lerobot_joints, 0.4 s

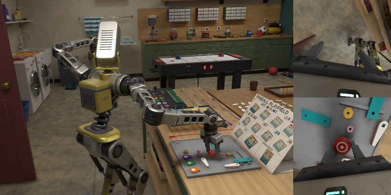R joints 104 126 -113 95 -97 69 -14, 171 -634 50, 17 -5 -98, -26 -97 0, 52. L joints 21 124 -7 104 125 -97 8, 293 448 359, 0 0 -100, 0 -100 0, 110. Torso joints 365. Base. Camera -912 -1145 748, 71 63 -32, 65 -76 -3
{"right_j1.pos": 104.0, "right_j2.pos": 126.2, "right_j3.pos": -113.0, "right_j4.pos": 95.4, "right_j5.pos": -96.9, "right_j6.pos": 69.3, "right_j7.pos": -13.9, "right_grip.pos": 47, "left_j1.pos": 20.8, "left_j2.pos": 124.3, "left_j3.pos": -7.0, "left_j4.pos": 103.9, "left_j5.pos": 125.3, "left_j6.pos": -97.1, "left_j7.pos": 7.6, "left_grip.pos": 100, "t1.pos": 365.1, "forward.pos": 0.0, "left.pos": 0.0, "turn_left.pos": 0.0}

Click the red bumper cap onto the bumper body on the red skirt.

{"right_j1.pos": 105.2, "right_j2.pos": 118.0, "right_j3.pos": -113.5, "right_j4.pos": 105.0, "right_j5.pos": -100.2, "right_j6.pos": 72.0, "right_j7.pos": 4.2, "right_grip.pos": 40, "left_j1.pos": 20.9, "left_j2.pos": 124.3, "left_j3.pos": -7.1, "left_j4.pos": 104.0, "left_j5.pos": 125.3, "left_j6.pos": -97.1, "left_j7.pos": 7.6, "left_grip.pos": 100, "t1.pos": 365.3, "forward.pos": 0.0, "left.pos": 0.0, "turn_left.pos": 0.0}
